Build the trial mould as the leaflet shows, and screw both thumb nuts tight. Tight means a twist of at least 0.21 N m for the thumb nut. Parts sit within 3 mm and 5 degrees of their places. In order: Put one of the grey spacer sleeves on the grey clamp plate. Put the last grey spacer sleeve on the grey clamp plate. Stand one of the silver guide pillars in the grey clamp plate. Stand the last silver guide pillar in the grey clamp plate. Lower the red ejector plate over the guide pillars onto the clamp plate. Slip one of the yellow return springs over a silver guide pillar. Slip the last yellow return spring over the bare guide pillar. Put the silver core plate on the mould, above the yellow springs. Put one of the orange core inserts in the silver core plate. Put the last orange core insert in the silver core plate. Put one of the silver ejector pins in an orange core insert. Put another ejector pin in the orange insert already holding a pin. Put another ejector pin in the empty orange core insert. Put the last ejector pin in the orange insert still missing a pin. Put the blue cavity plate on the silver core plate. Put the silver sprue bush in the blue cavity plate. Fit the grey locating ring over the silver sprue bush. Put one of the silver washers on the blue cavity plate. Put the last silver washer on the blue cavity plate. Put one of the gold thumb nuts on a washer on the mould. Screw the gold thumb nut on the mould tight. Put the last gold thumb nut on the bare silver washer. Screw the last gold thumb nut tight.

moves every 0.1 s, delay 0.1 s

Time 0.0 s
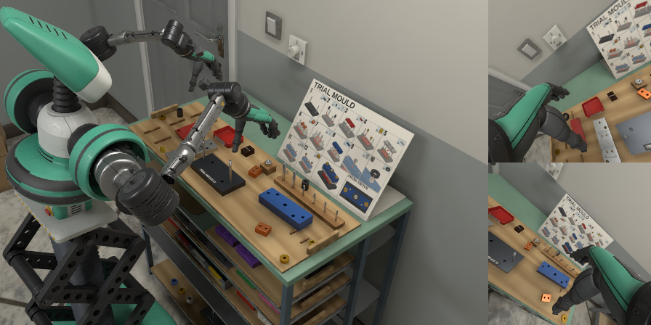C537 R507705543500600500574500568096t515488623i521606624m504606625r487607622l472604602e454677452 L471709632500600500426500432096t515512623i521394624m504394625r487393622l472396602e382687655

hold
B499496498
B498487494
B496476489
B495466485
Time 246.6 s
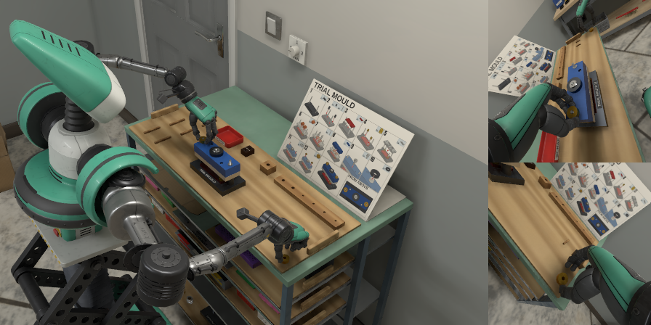C537 R530769500500600500553500585038t515520624i523573625m506573625r490540566l478539559e462700420 L469750611502600500414501551016t519469624i525435625m505441624r490457556l478458551e368696646

L498499496500508501500
L498499496500508501500
L499499496500509501500t489470486i496520492m501508496
L500499499500498500500
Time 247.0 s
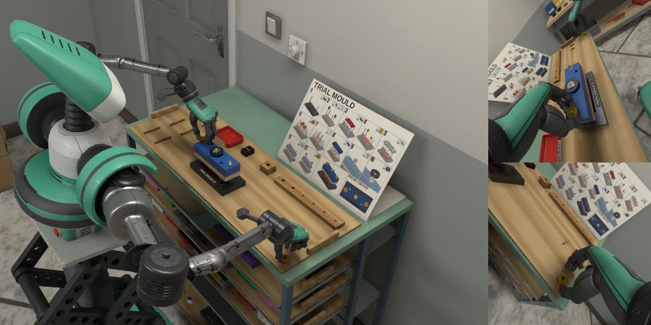C537 R531769500500600500553500585038t515520624i523573625m506573625r490540566l478539559e462700420 L469750611502600500419502559016t519469624i525435625m505441624r490457556l478458551e369697647

hold
L499499499
Lt489470486
hold
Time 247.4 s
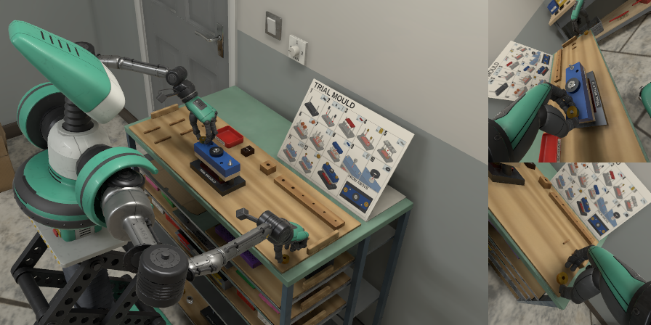C537 R530769500500600500553500585038t515520624i523573625m506573625r490540566l478539559e462700420 L469750611502600500417502555017t517469624i524434625m505440624r490457556l478458551e369697647

R500502500t500505500i500496500m500496500 L500499499500500500500t496484495i499512497m501505498
R500508499 L500499499500499500500t500498500i500501500m500501500
R499512499i500496500m500496500 L499499498500498500500t508505502i500499500m499498500
R499512499t500504500i500496500m500496500 L498499498500497500500t508505501i499498500m499497500
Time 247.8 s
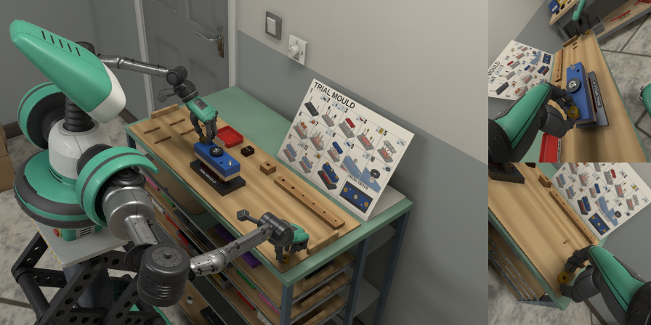C537 R531771500500600500553500585031t515524624i523570625m506570625r490540566l478539559e463700420 L469750611502600500416502554015t509467623i525434626m505441624r490457556l478458551e369697647

R499509499t500504500i500496500m500496500 L498500498500497501500t506503500i499498500m500496500
Rt500504500i500496500m500496500 L499500499500497501500t505503500i499497500m500497500
Rt500504500i500496500m500496500 L499499499t503508500i500492499m501489500r500501502l500501501
Rt500499500i500496500m500496500 L499494500500504500500t501509500i500494499m501487500r500502506l501502505
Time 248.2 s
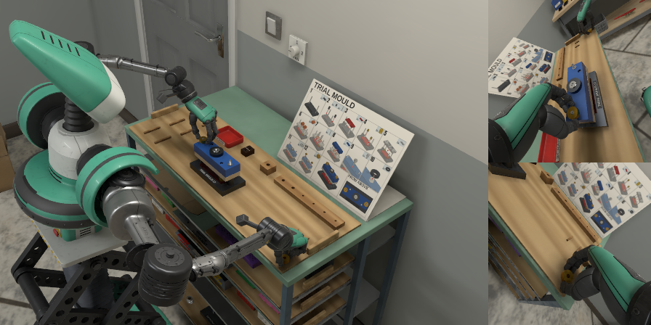C537 R530775500500600500553500585023t515528624i523566625m506565625r490540566l478539559e464700420 L469749611502600500414502551025t516473624i523430626m505437624r490457556l478458551e368697647

Rt500501500i501500500m501500500 L500489500500507500500t499507500i500497500m502489501r500501504l500501504
Rt500505498i500499499m500499499 L500484500t498502500m501496501r500503504l501502504
Rt501511497i499498499m500498499r500500497l501501498 L500484500m501501501r500502504l501502503
R500500500t501513497i499495499m499495498 L500490500i500501500m500502500l501501503
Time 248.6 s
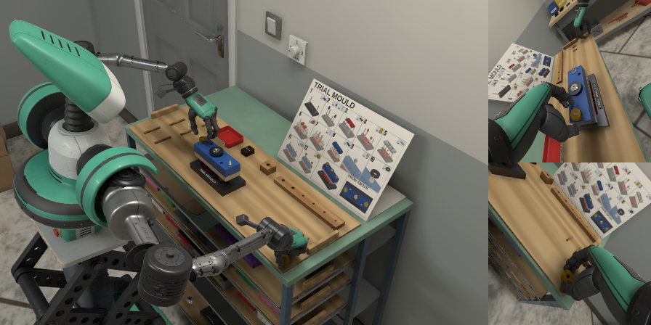C537 R530775500500600500553500585022t515528624i524565625m507565625r490540566l478539559e463700420 L469745611502600500417502556040t516481624i523426625m506425625r490460561l478461556e369696646

Rt501510498i499494499r500500497l501500497
Ri499493498r500500497l501500498 Lr500500502l500500502
Rl500500498
R500496501r500500497l500500498 L497499503500498500500r500499502l500500501
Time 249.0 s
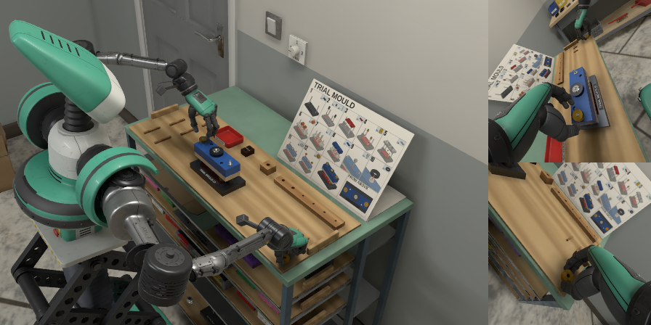C537 R530775500500600500553500585020t515529624i524565625m506564625r490540562l479540556e464700420 L469743611502600500417502556039t515480624i523427625m506427625r490461565l479461559e369695646

R498488503t501510497l500500498 L491497510500492500500
R493480513i499495499r500501497l500501498 L483494519500484500500e473495500
R485477528500499500500 L475492529500476501500e463494498
R479478542500498500500r500501498l500501498 L470491535500471501500e457498496
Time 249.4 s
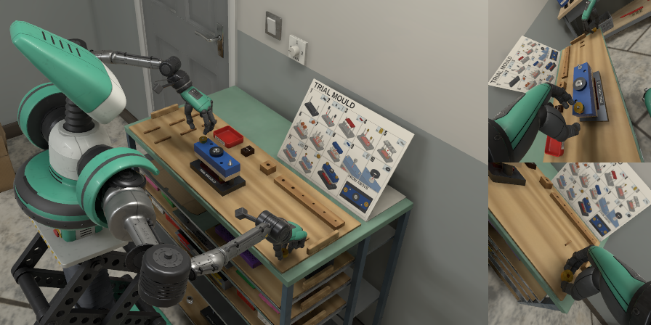C537 R529770503500600500553500585020t515529624i523565625m506564625r490541559l478540554e463700420 L464742616502600500410502543039t515480624i523427625m506427625r490460566l478461559e363695647

R476479549500498499500 L468489537500469500500e456499494
R474483550500498500500i500494498r500501498l500501498 L467491537500468501500
R474482550 L468490537500468501500
R475481550500498500500 L469490537500469501500
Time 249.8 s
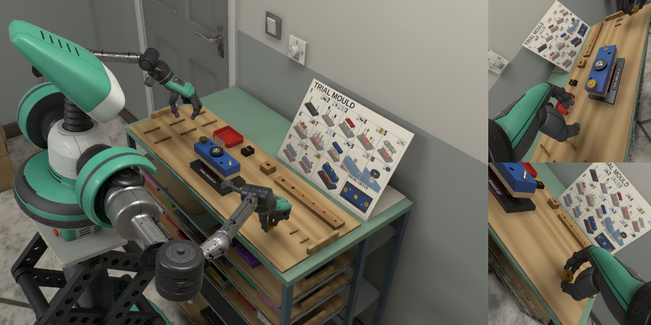C537 R519761523500600500551500586020t515529624i524565625m506564625r490541557l478541552e470701424 L451738631501600500400501500038t515480624i523427625m506427625r490460566l478461559e345695644

R475481551t500510498r500501499 L469490536500470501500
R475480551500498500500 L473491532501473501500
R474481550 L480493524501480501500
R475481550501498500500e533504543 L488496514500488501500
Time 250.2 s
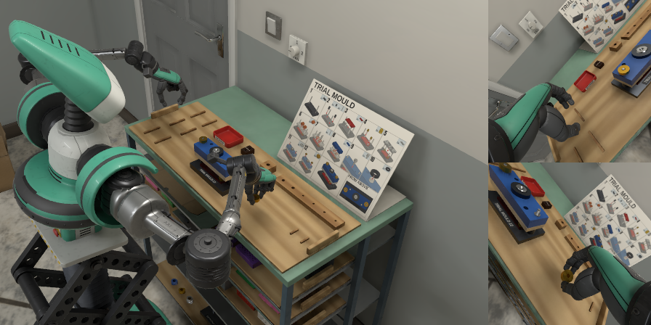C537 R510755541500600500549500587020t515529624i524565625m506564625r490542556l478542551e484704435 L441735643501600500407501464038t515480624i523427625m506427625r490460566l478461559e333698640

R475482550e531501547 L495498506500495501500
R475481550500498500500
R474482550
R477485546500498500500 L499500500
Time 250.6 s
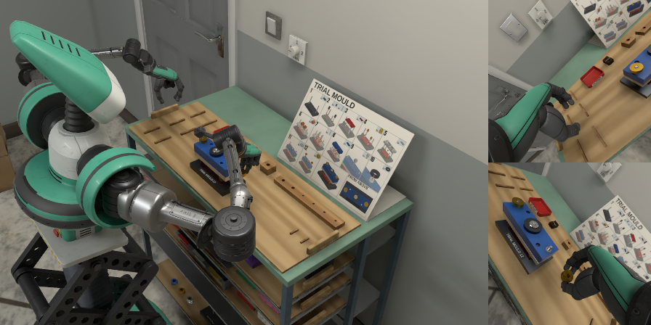C537 R499746564500600500547500588020t514529624i524565625m506564625r490542556l478542551e497706454 L438733647500600500411500454038t515480624i523427625m506427625r490460566l478461559e332699640

R480491538
R486495527
R492498515
R496500507
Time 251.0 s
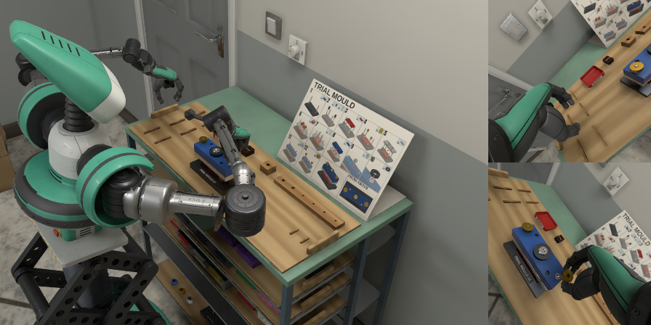C537 R491743578500600500546500589020t514529624i524565625m506564625r490542556l478542551e503706473 L437734647500600500411500455038t515480624i523427625m506427625r490460566l478461559e332699640

Rt502510498
hold
hold
hold
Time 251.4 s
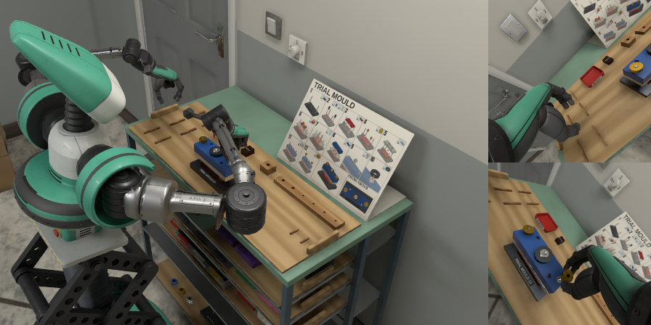C537 R491743579500600500546500589020t515529625i524565625m506564625r490542556l478542551e503706475 L437734647500600500411500455038t515480624i523427625m506427625r490460566l478461559e332699640

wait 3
R500500500
R499502499
R499505499499500500500
R499506499
R500505500499500500500
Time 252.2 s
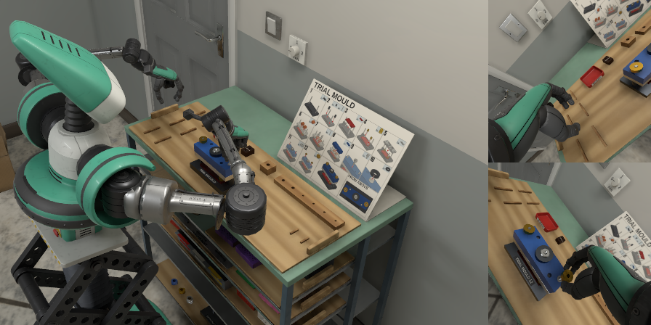C537 R491744579500600500546500589020t515529625i524565625m506564625r490542556l478542551e503706475 L437734647500600500411500455038t515480624i523427625m506427625r490460566l478461559e332699640

R502504500
R502504500
R500504500e500498499
R499505500
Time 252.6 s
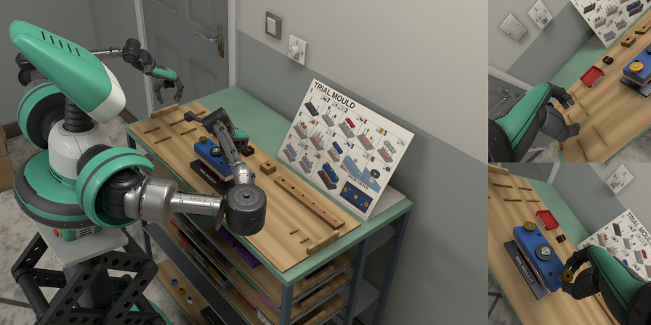C537 R491746579500600499546501589020t515529625i524565625m506564625r490542556l478542551e503707475 L437734647500600500411500455038t515480624i523427625m506427625r490460566l478461559e332699640

R500505500
R500506500
R500504500
hold
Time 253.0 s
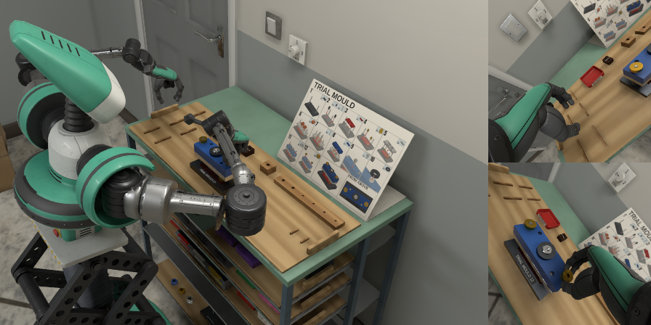C537 R491749579500600499546501589020t515529625i524565625m506563625r490542556l478542551e503707475 L437734647500600500411500455038t515480624i523427625m506427625r490460566l478461559e332699640

hold
Rt501505499i499497500m500498500
Rt500499500i500499500m500499500
Ri500501500m500501500
Rt500498500i500502500m500502500
Rt500498500i500503500m500503500
Rt500498500i500503500m500503500
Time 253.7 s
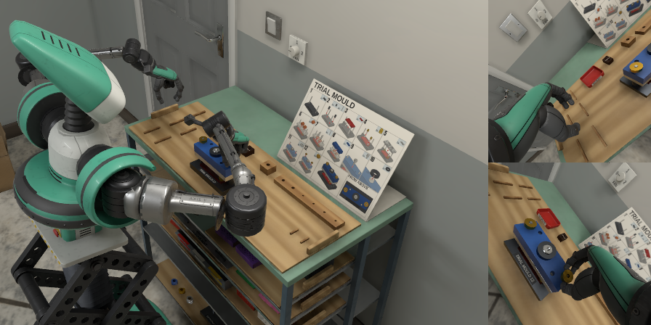C537 R491749579500600499546501589024t515527625i524566625m506565625r490542556l478542551e503707475 L437734647500600500411500455038t515480624i523427625m506427625r490460566l478461559e332699640

Rt500497500m500503500
Rm500503500r500497503l500500503
Rr500498506l501498505
Ri499501500r500499505l501497505
Rr500500503l501498504
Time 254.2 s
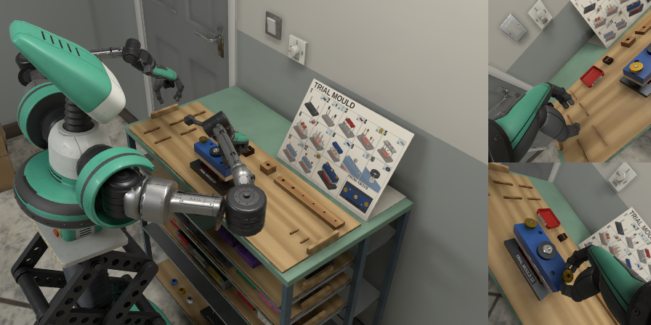C537 R491749579500600499546501589030t515524625i524569625m506569625r490540560l478541555e503707475 L437734647500600500411500455038t515480624i523427625m506427625r490460566l478461559e332699640

Rr500501504l500500503
Rl500500502
R500499500501500500500l500500502
R494498501m501501500r500500502
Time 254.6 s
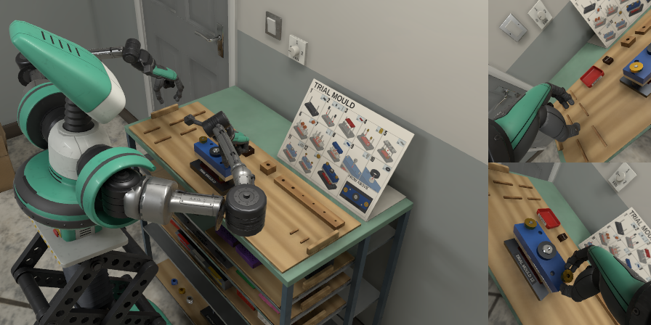C537 R491749579500600499546501589031t515524625i523570625m506569625r490541564l478539558e503707475 L437734647500600500411500455038t515480624i523427625m506427625r490460566l478461559e332699640

R483499500
R490499495r500499501
R515500486
R530500488500500500500m499497500
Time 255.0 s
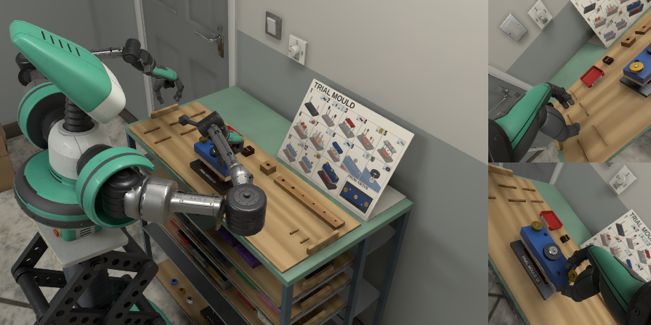C537 R488748578500600500545500589033t515524625i523570625m507574626r490541566l478539559e503707475 L437734647500600500411500455038t515480624i523427625m506427625r490460566l478461559e332699640

R527501501m499495499 L501499499
R506500516m500498500
R479500524i500499500e504498530
R467499516m500501500
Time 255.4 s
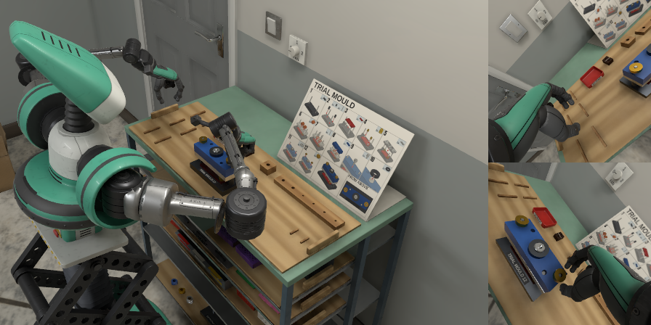C537 R495749580500600500545500589032t514523625i523570625m506569625r490540566l478539559e503708473 L438733647500600500411500455038t515480624i523427625m506427625r490460566l478461559e332699640

R471499498
R494500482t504506499
R522500475t501502499
R534500484
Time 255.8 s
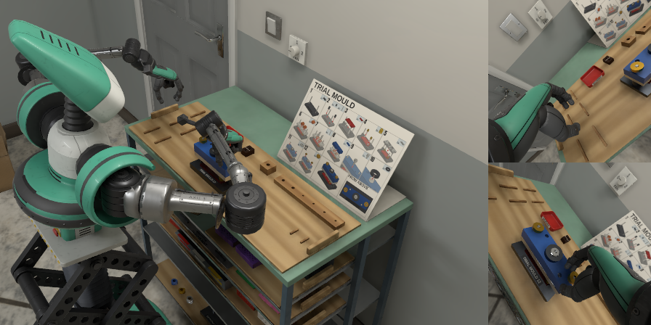C537 R487749579501600500545500589033t515524624i524570625m507573626r490540566l478539559e503707476 L437734648500600500411500455038t515480624i523427625m506427625r490460566l478461559e332698640

R528501502m499495499
R506500517500500500500m500498500
R478499524e504499530
R467499515e503498523
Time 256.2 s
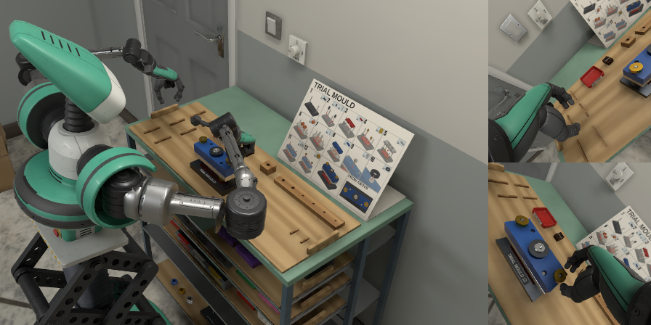C537 R495749580500600500545500589032t514523624i524570625m506570625r490540566l478539559e503708473 L438734647500600500411500455038t515480624i523427625m506427625r490460566l478461559e332698640

R471499498e501498504
R495500482t504505500
R522500475t501501500
R533500484
